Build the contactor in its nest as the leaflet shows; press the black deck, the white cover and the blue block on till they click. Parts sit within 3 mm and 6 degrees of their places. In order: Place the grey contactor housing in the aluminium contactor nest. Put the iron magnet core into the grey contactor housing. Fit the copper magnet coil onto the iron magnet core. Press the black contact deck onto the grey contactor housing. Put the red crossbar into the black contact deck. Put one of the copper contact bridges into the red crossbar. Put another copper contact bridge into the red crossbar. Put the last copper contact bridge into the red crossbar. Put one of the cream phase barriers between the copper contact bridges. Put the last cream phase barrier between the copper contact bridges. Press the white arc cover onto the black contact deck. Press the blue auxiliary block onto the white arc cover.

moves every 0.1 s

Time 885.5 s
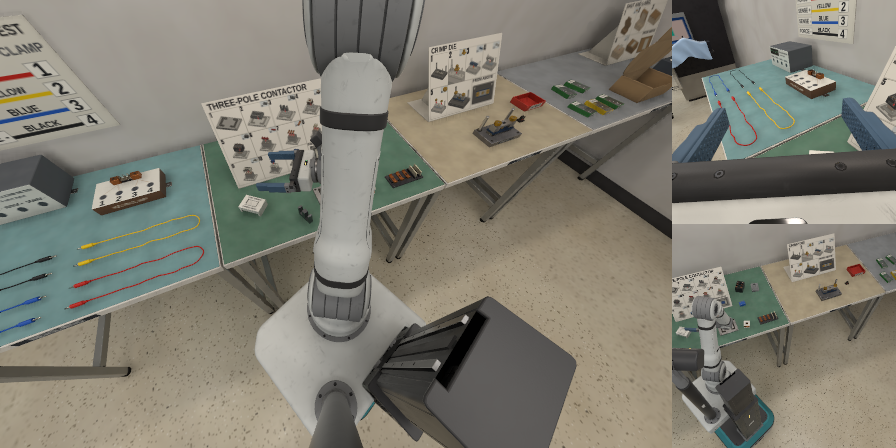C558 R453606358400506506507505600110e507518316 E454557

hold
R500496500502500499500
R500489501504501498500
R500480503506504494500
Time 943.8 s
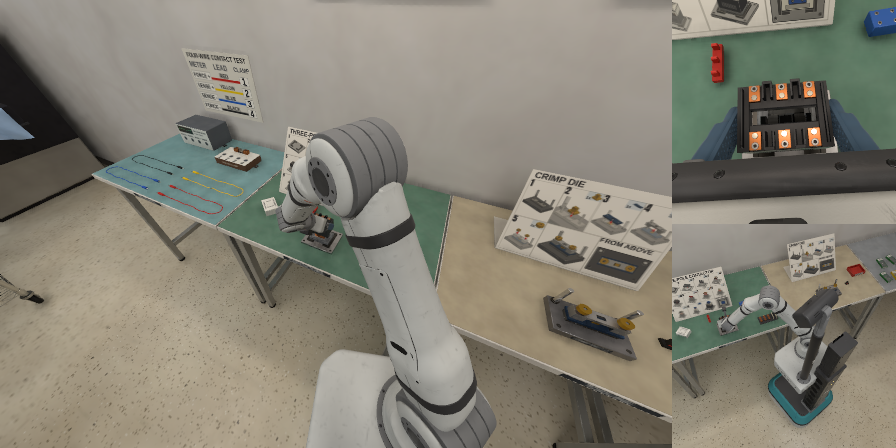C547 R488650394529573562591500458080e507538308 E509546

R501508503
R500513500
R500516500
R500515500
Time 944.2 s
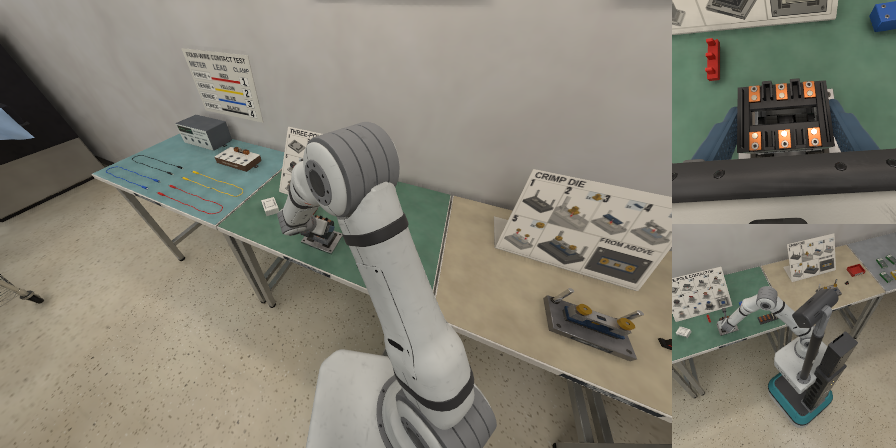C547 R488655395529573562591500458080e505540311 E509546

R500511500
R500507499
R500505499
R500505500
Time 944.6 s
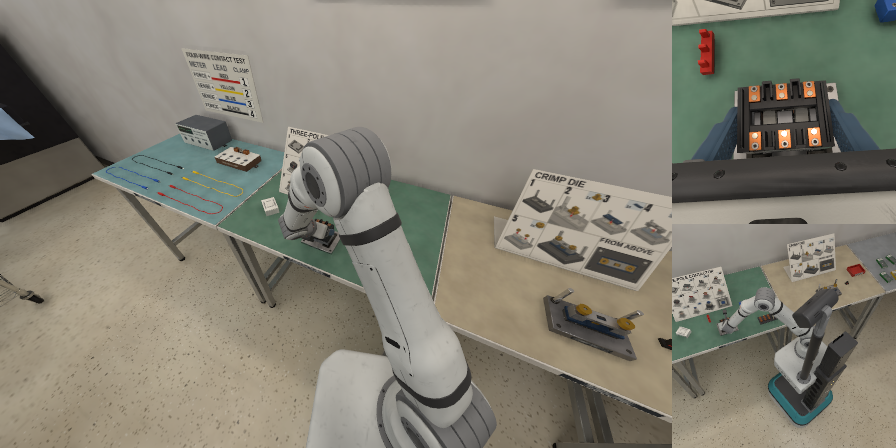C547 R488659395529573562591500458080e504543313 E509546

R500505500
R500505500
R500505500
R500504500500500500514
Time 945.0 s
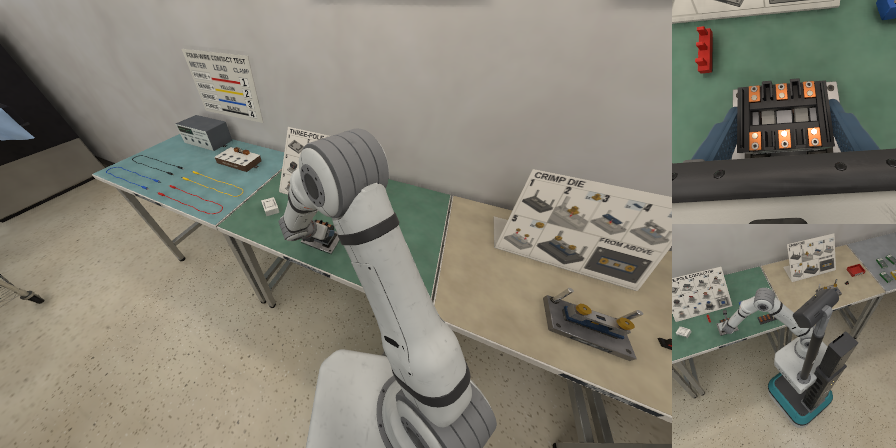C547 R488660395529573562591500458080e503543314 E509546

R500502500500500500512
R500499501
R500496500
hold
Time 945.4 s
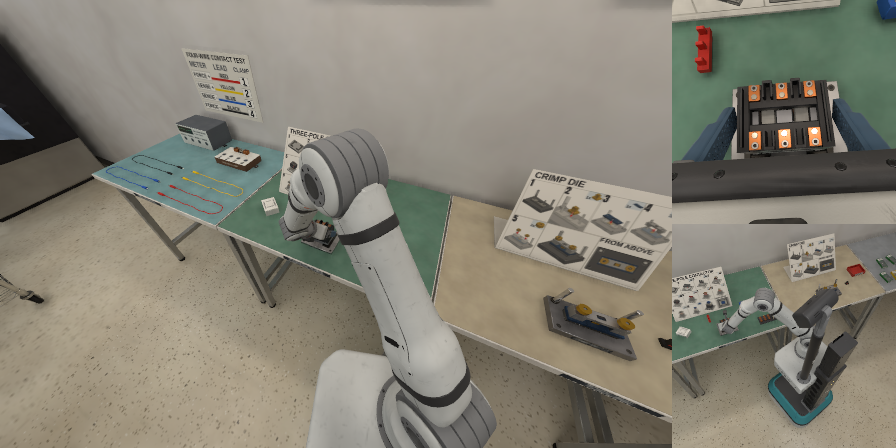C547 R488660395529573562591500458092e503543313 E509546

hold
hold
hold
hold
R500493500
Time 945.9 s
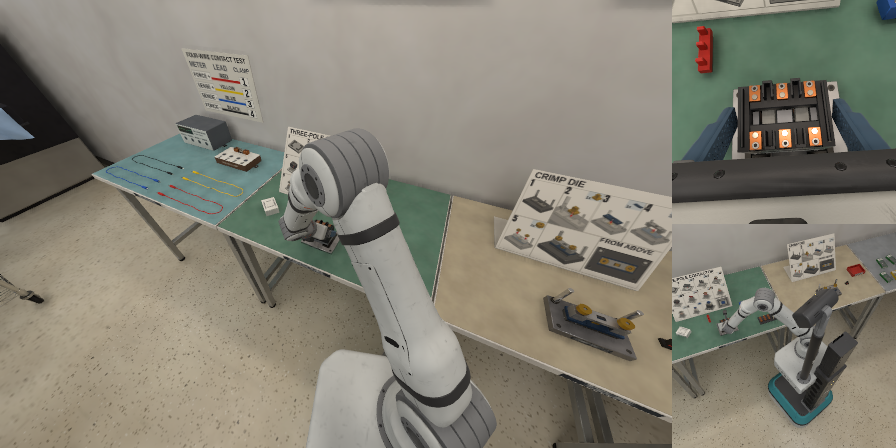C547 R488660395529573562591500458092e504543313 E509546

R500485500
R500476500
R499471502
R496473513501500501500
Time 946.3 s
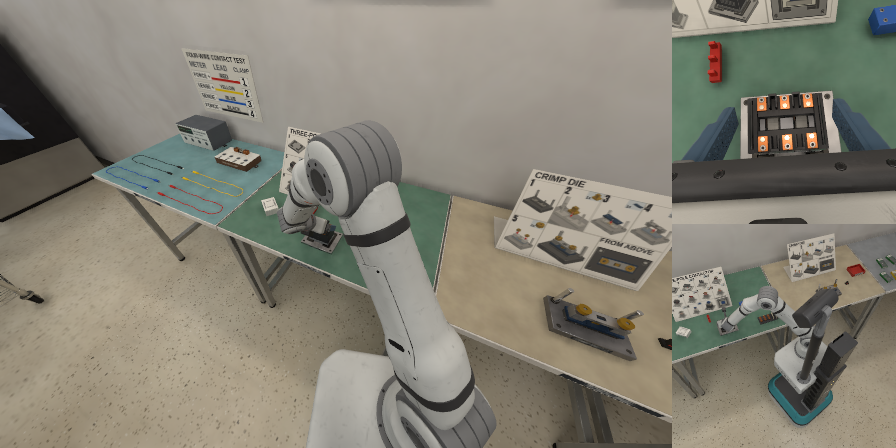C547 R488651395529573562591500458092e507539309 E509546

R492481527502500502500
R487493542
R484502551500499501460
R483511554500498500460
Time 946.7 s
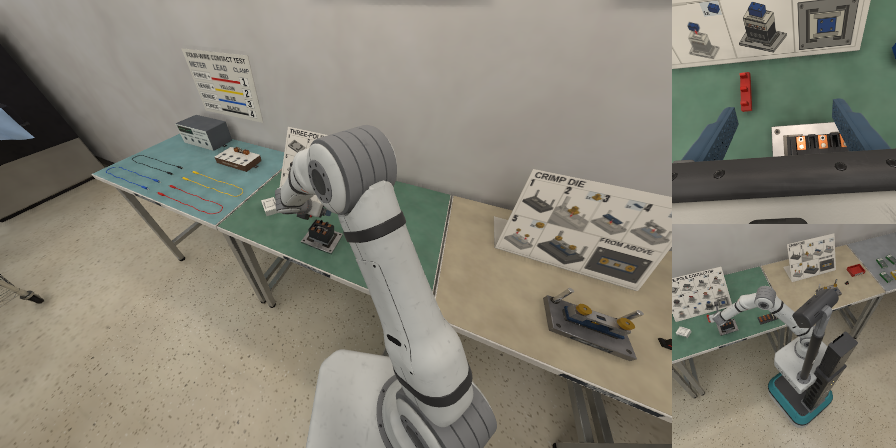C547 R484646408527573563591502458092e505544315 E509546

R484517553500498500460
R486525544499497500460
R489529533499498499460
R494525518499499499463
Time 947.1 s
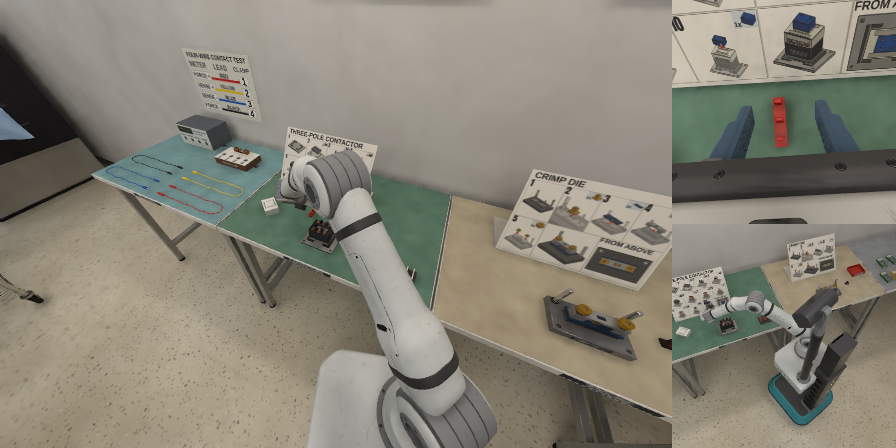C547 R477656430526574562592501461054e501560328 E509546

R497518507499499499500
R499509501
hold
hold
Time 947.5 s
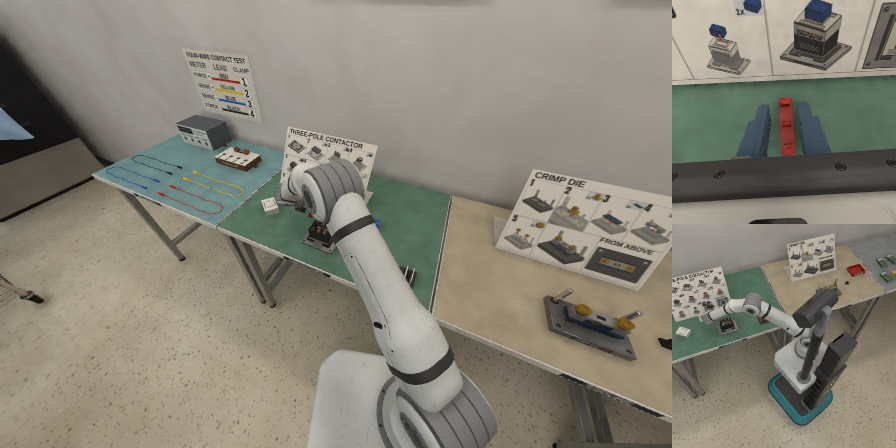C547 R476661432526574562592500461026e500564331 E509546

hold
R501502500
R501505500500500501500
R501509500
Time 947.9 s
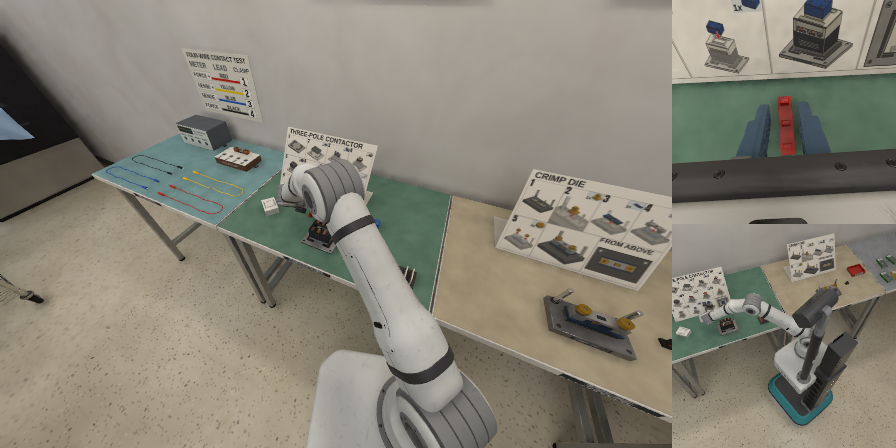C547 R476663432526574562592500461026e500564331 E509546

R501510500
R500509500
R500507500
R500504499
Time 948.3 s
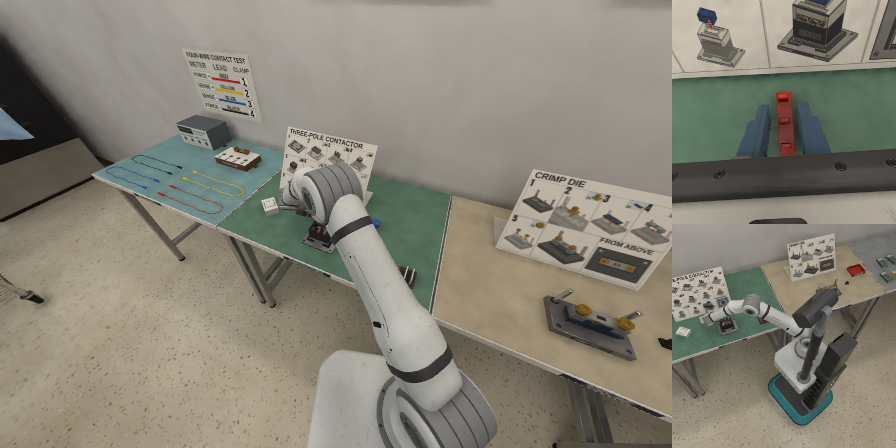C547 R476666432525574562592500461026e499566332 E509546

hold
hold
R500499500500500500474
hold
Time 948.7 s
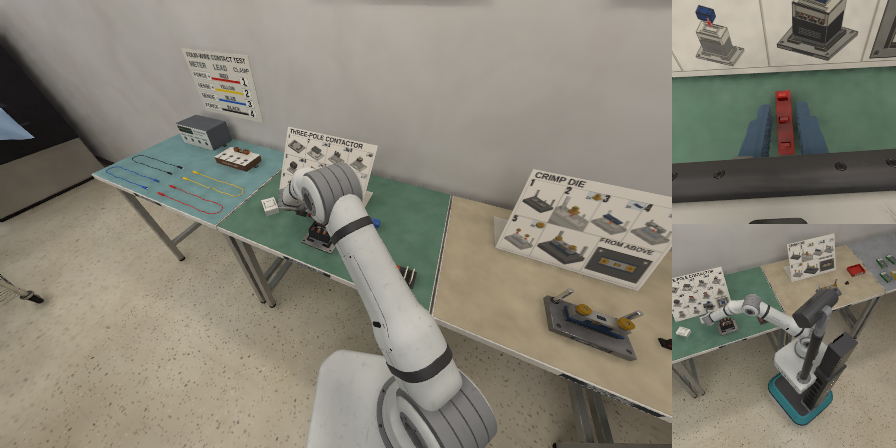C547 R476666432525574562592500461024e499567332 E509546

R500500500
hold
hold
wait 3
R500493500
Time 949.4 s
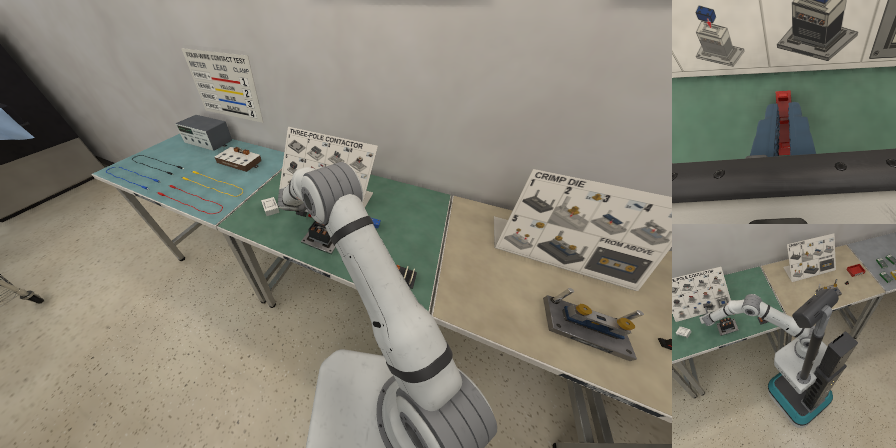C547 R476666432526574562592500461009e499567332 E509546

R500484499501498500500
R502470493502490500500
R504461487502481499500
R506460481501474498500
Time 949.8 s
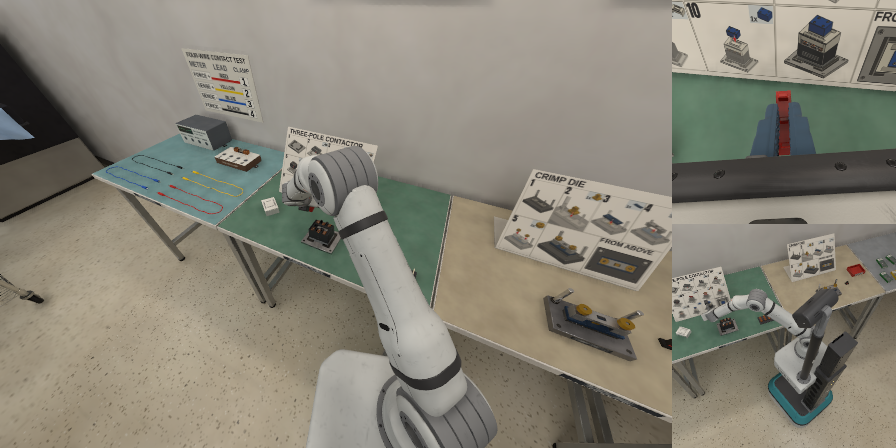C547 R477653429514572568598500480009e504556327 E509546

R506467478500469497500
R506475475499467498500
R506481474498469498500
R504488481498478499500
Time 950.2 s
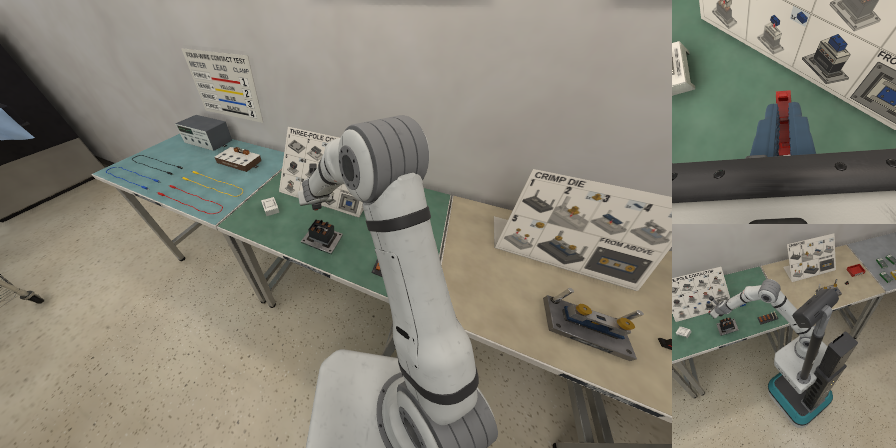C547 R480643418485573567597497525009e516540316 E509546

R502494489499487499500
R501497494500491500500
R501497494500492500500
R503498492499493500500
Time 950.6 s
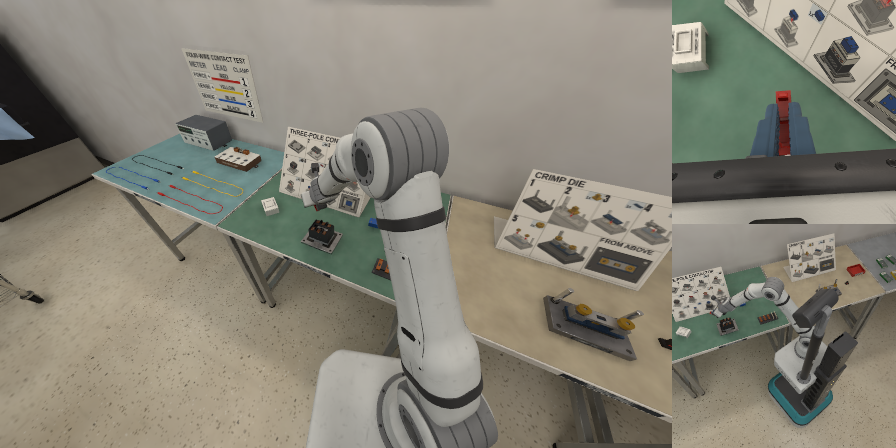C547 R480642415478574564593496537009e520537314 E509546

R502498493500493499500
R502497494500492500500
R501497493501492500500
R503495488501487500500
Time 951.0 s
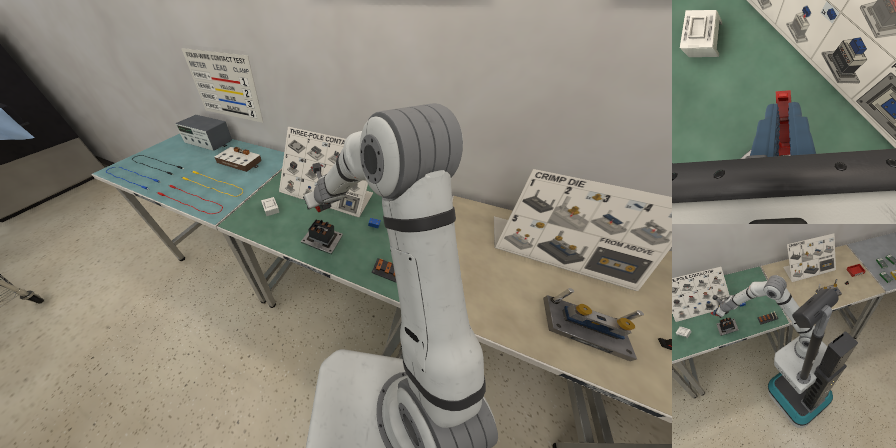C547 R481640412470574560587496549009e523535312 E509546

R505494479502477500500
R508495472502471501500
R508498470500470501500
R507506472498472501500
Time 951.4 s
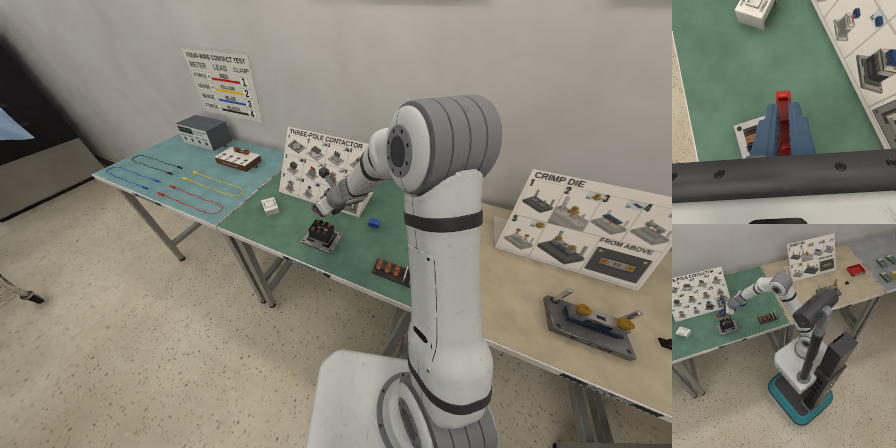C547 R484638402450572548565495576009e530532310 E509546

R506512476496475500500
R505516483495482500500
R503515491496491500500
R501510496498497500500
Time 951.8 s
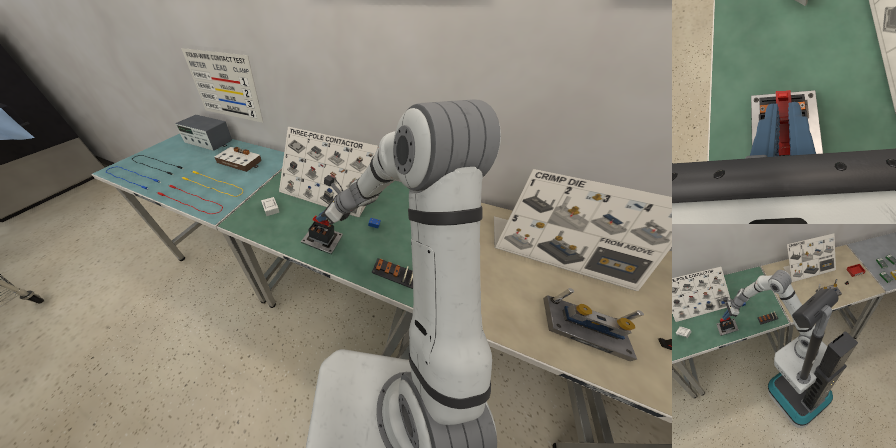C547 R486645394439574529542500591009e533534314 E509546

R500504498499499500500
hold
hold
R500501500
R500502499
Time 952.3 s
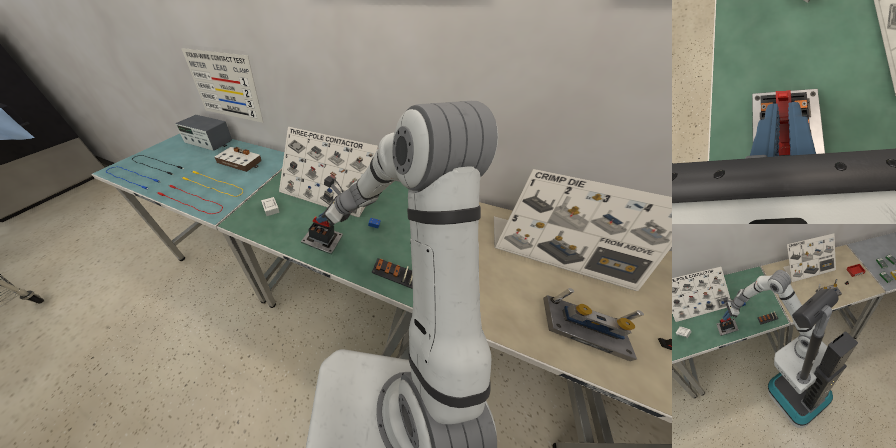C547 R486645394439574528542500591009e533535315 E509546

R499504499
R499505499
R500505500
R500505500
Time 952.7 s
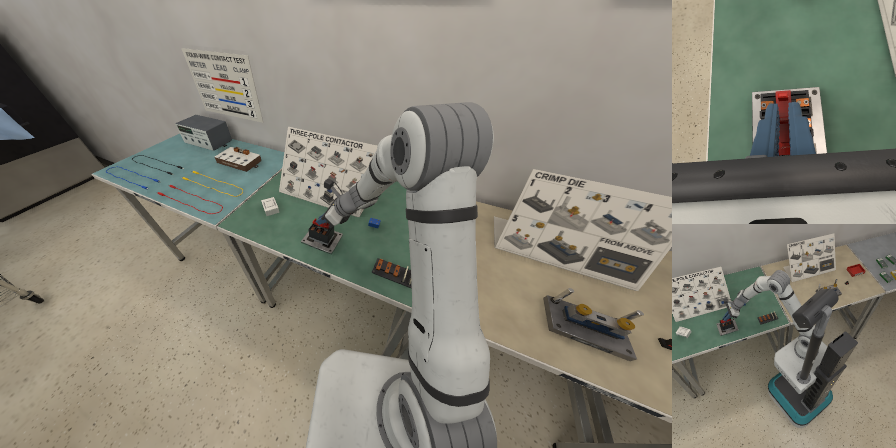C547 R486647394439574528542500591009e533535316 E509546

R500505500
R500505500
R500504500
R500504500
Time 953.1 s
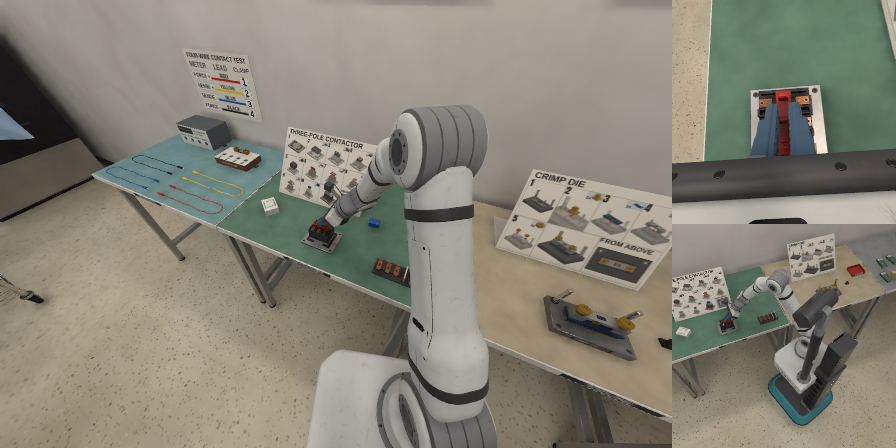C547 R486650394439574528542500591009e532537317 E509546

R500504499
R500504499
R500503500
hold
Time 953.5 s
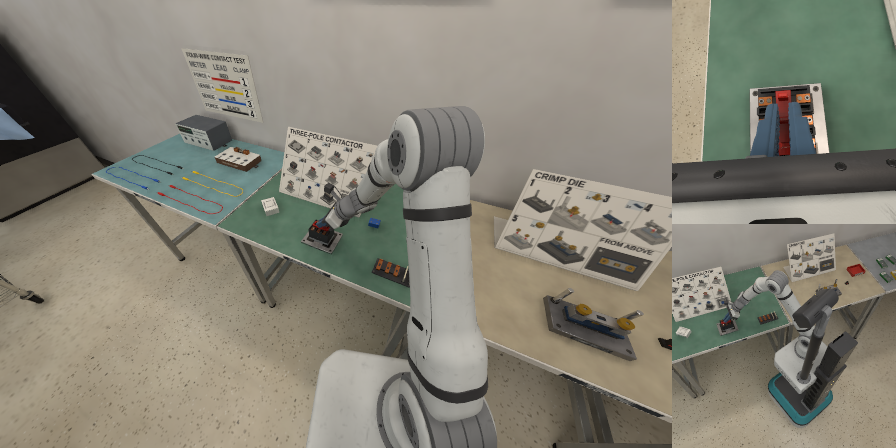C547 R485651394439574528542500591009e532537318 E509546

R500501500500500499514
R500501500500500499512
hold
hold
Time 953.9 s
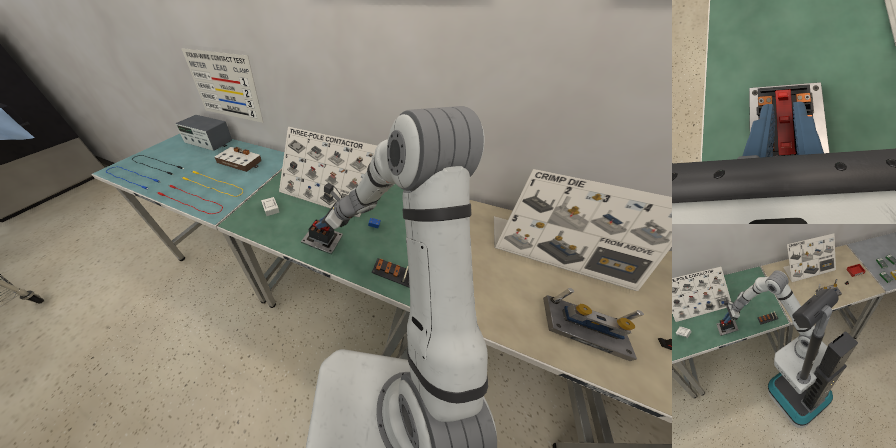C547 R486651394439575528542500591018e532537318 E509546

hold
hold
hold
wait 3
R501493500501500500500
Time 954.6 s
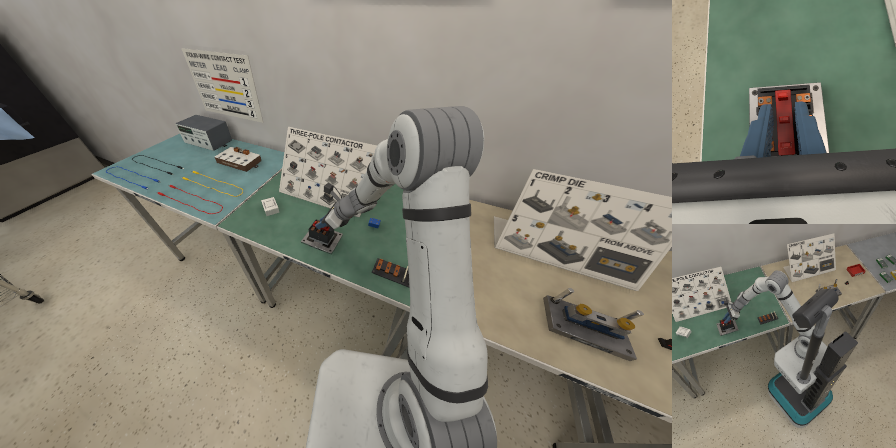C547 R486651394440575528542500591021e532537318 E509546

R503485499
R513482491502499499500
R526485482503498498500
R540491473503498497500
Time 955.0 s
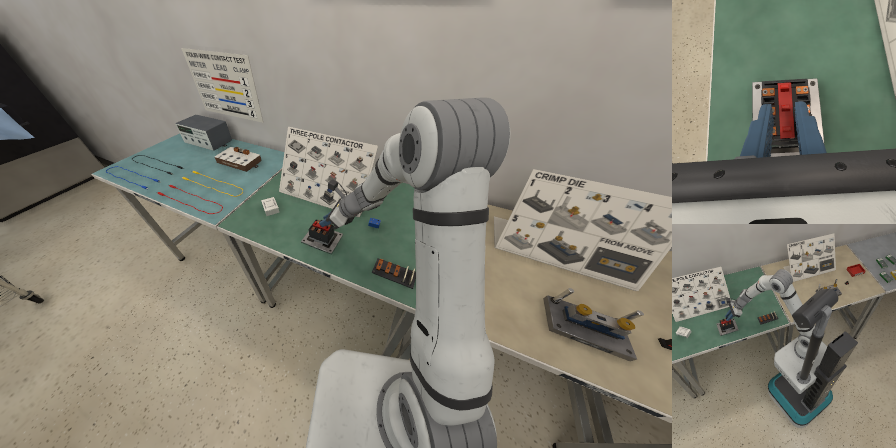C547 R491645390440575529540496591021e536532311 E509546

R549498467502498497540
R554505464501498496500
R555510463501498496500
R553515463499499497500
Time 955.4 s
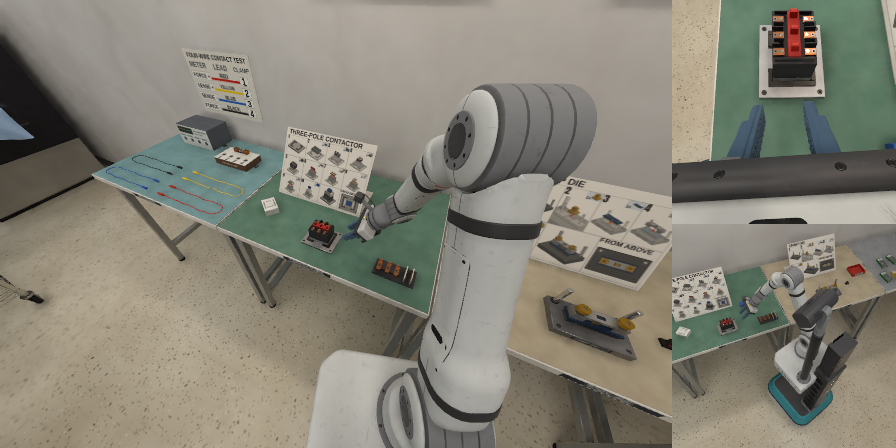C547 R513646375443577530538492592042e545527303 E509546

R551520465497501497500
R545527469496501498500
R536531474494501500500
R523528483494501501500
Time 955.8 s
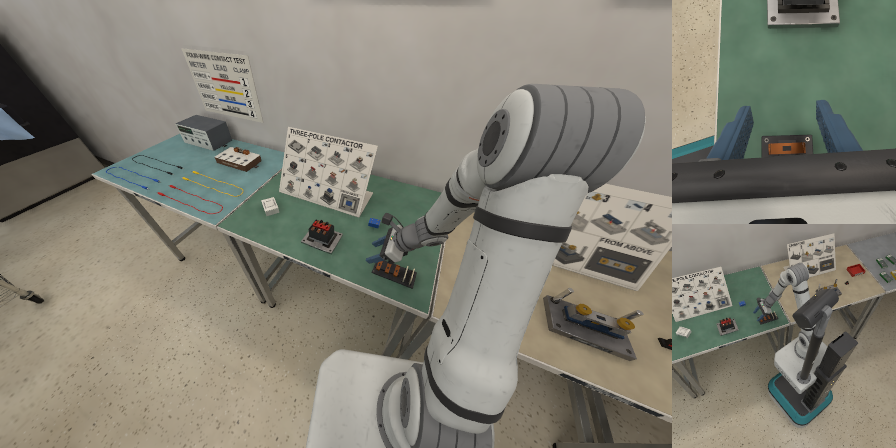C547 R532656362445579527539496592061e555528304 E509546

R511520492495501500500
R502511497
hold
hold
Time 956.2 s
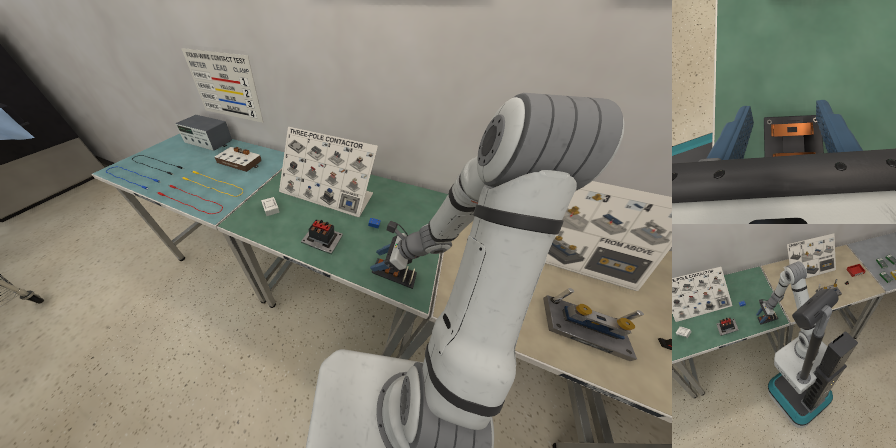C547 R535662360445580524540500592061e557531308 E509546

hold
R504503501500501500500
R508507502500502500500
R507510502
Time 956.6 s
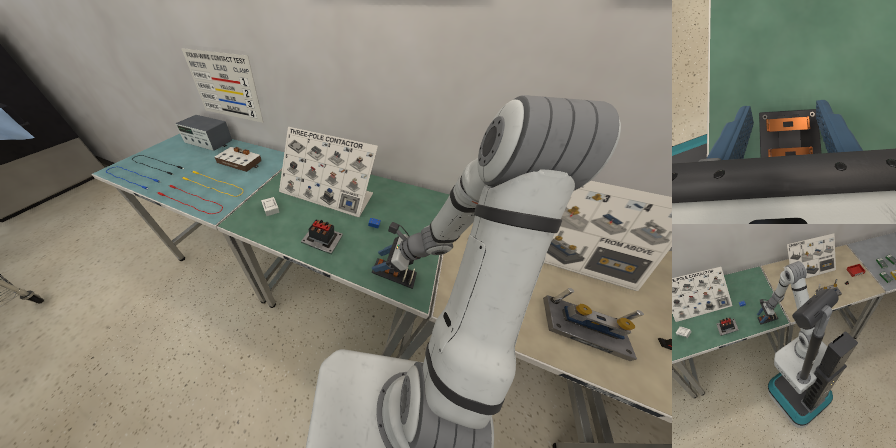C547 R537664361445580525541500591061e558532309 E509546

R504512501
R501511500
R500509501
R500505500
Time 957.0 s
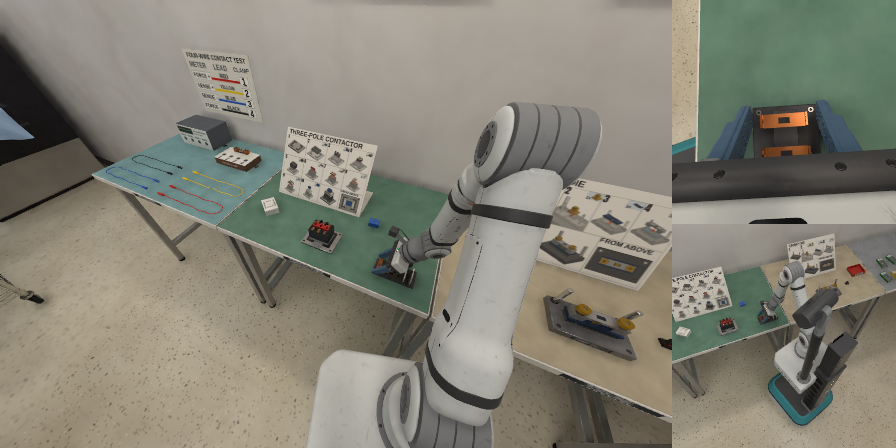C547 R537668361445580525541500591061e560535314 E509546

hold
hold
R500499500500501500475
hold
hold
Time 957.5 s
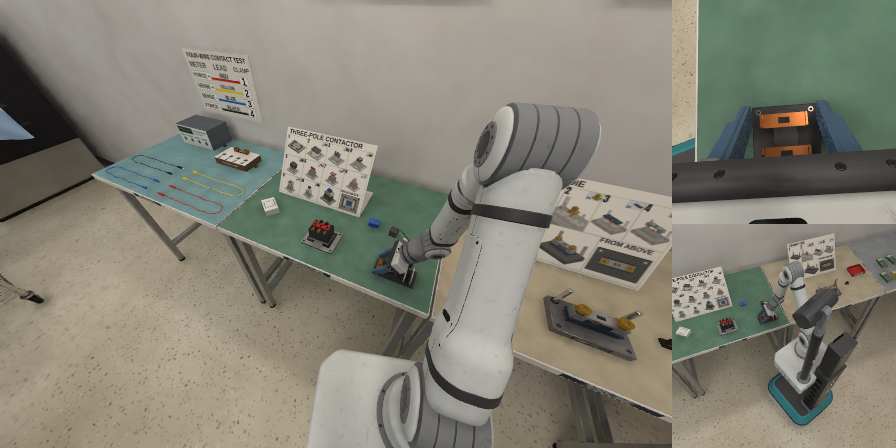C547 R537668361446580525542500591061e560535314 E509546

hold
hold
hold
hold
hold
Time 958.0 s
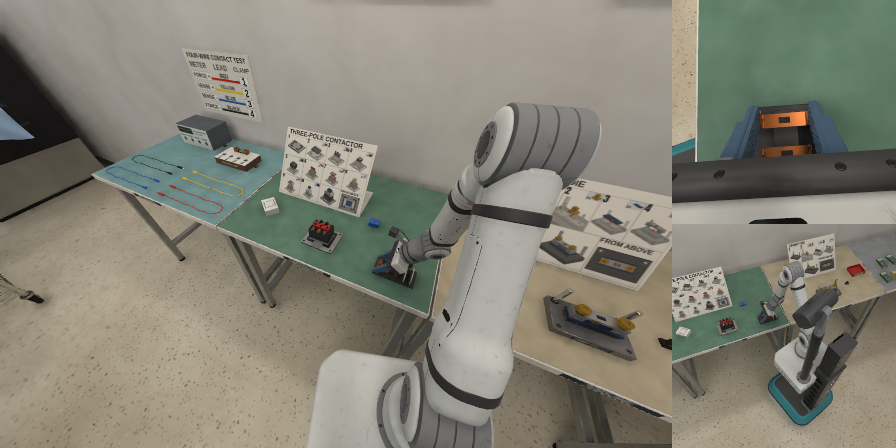C547 R537668361446580525542500591045e560535314 E509546

hold
hold
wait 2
R499493500501499500500
R498485502502499500500
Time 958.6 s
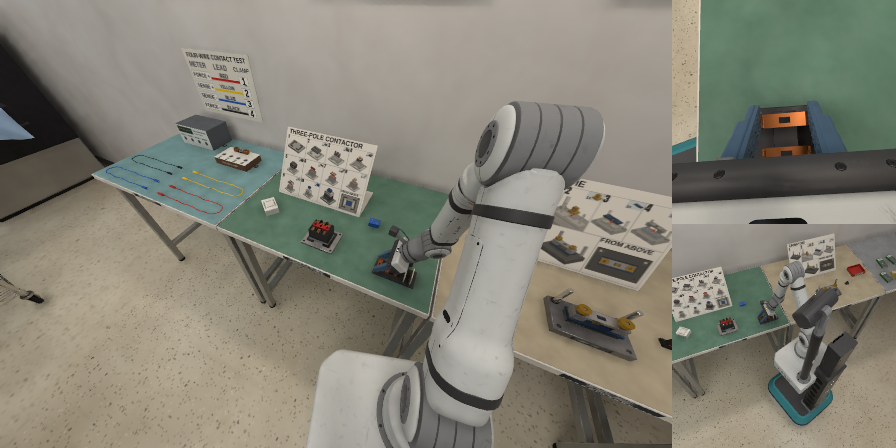C547 R537666361445580526541499591044e560534313 E509546

R490475507504499499500
R480468513505498498500
R468466520504497498500
R460469525503497499500
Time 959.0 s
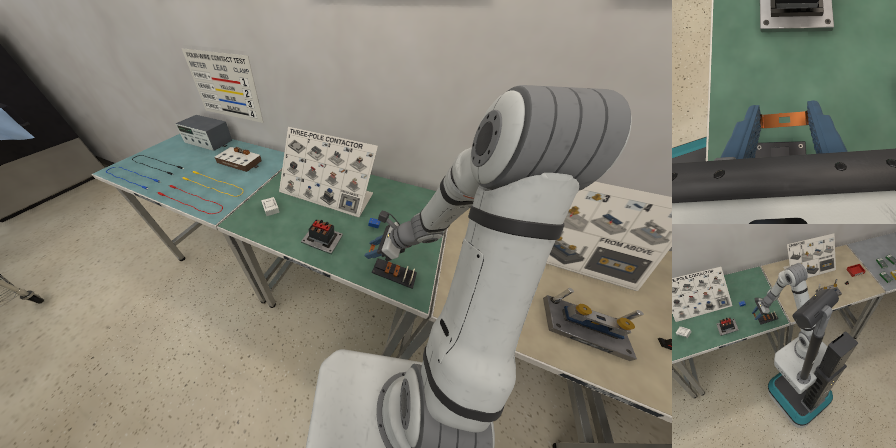C547 R527653368447580529538493592044e552528304 E509546

R454475528
R451480530500499501500
R450484531
R450488531499500501500
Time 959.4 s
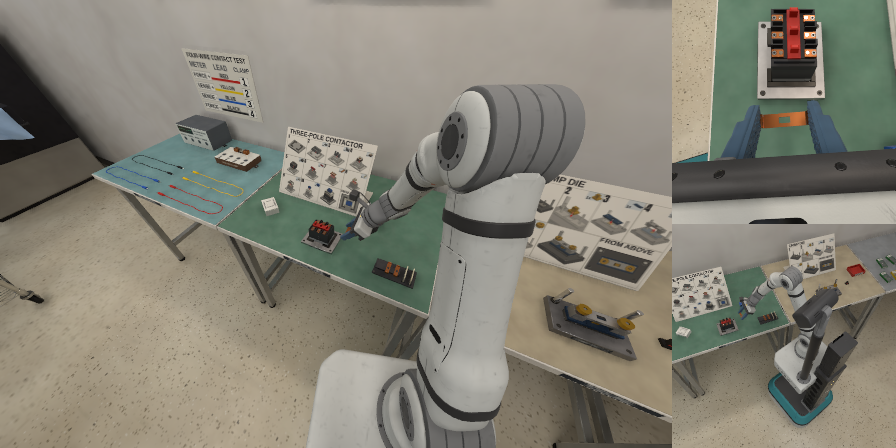C547 R506645380446580528537493593044e542528304 E509546

R449491531498501502500
R450495531498503502500
R454500529498503502500
R460504525497503502500
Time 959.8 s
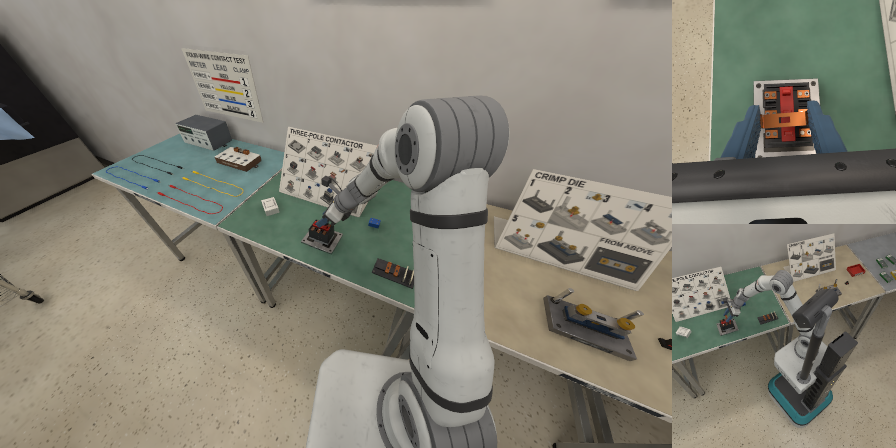C547 R486644393445580526540497592044e533532311 E509546

R474508516497503501500
R487509509
R496506503
R499502501
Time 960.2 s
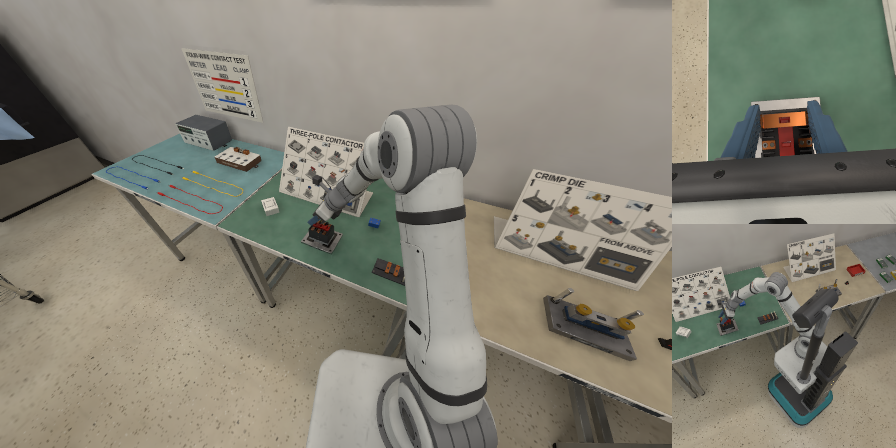C547 R480647396446580526542499591044e529536316 E509546

hold
R500500500499500500500
hold
hold
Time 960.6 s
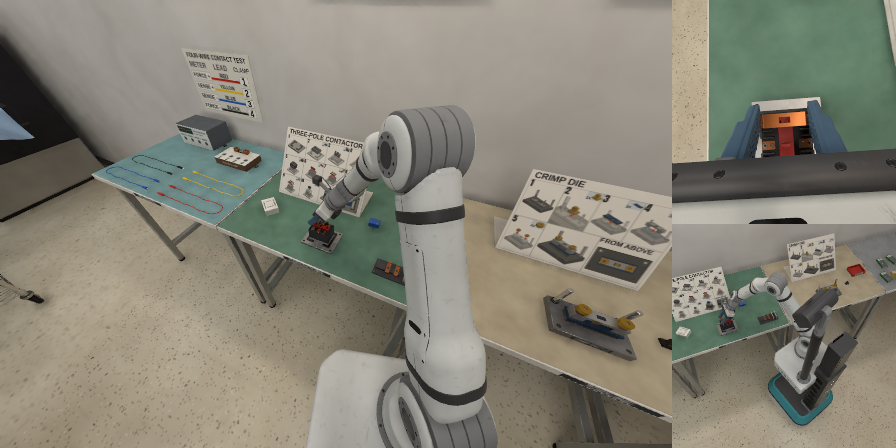C547 R480647396446580525542500591044e529537316 E509546

hold
R501501499
R501503499
R500505500
R500505500
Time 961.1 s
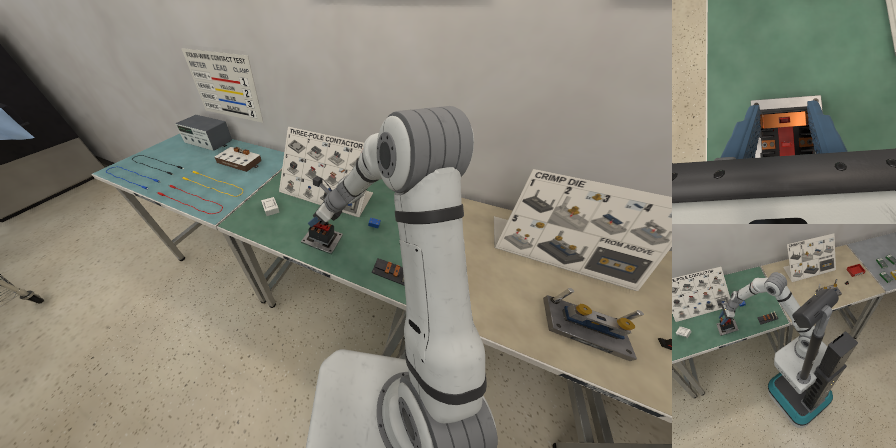C547 R480649396446580525542500591044e528537317 E509546

R500505500
R500505500
R500505500
R500505499
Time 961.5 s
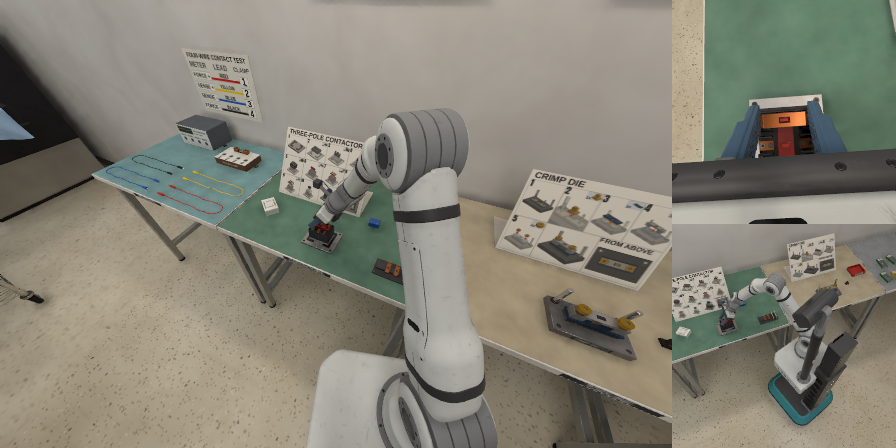C547 R480651396446580525542500591044e528538318 E509546

R500505499
R500505500
R500503500
R500501500500500500514
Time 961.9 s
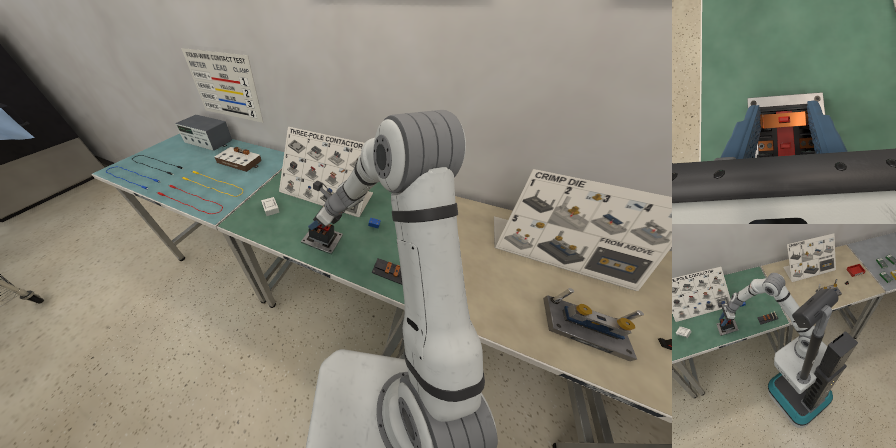C547 R480653396446580525542500591044e528539319 E509546

R500499499500500500513
hold
hold
R500500500
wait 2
